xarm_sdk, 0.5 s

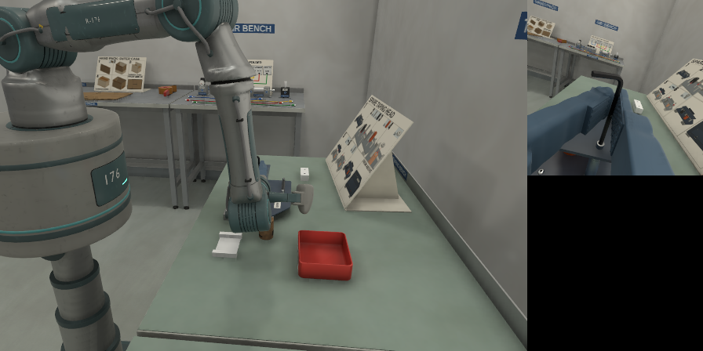R 498 125 996, -6 100 0, 100 6 0, 4. Base. Camera 615 -716 1324, -12 92 -38, 99 13 1
arm.set_servo_cartesian([498.3, 125.4, 995.8, 62.2, -89.8, -148.5])
arm.set_gripper_position(42)
base.move(0.0, 0.0, 0.0)

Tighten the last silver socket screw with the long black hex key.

arm.set_servo_cartesian([498.0, 124.7, 994.2, 124.9, -89.5, -211.2])
arm.set_gripper_position(170)
